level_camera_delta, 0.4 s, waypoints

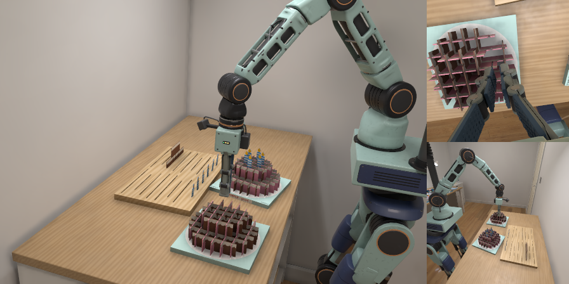R 66 542 1011, -1 100 0, 23 0 97, 10. Base. Camera 669, 2 37 93, 100 -6 0

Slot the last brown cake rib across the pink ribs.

R449496622501448500500 B500500500
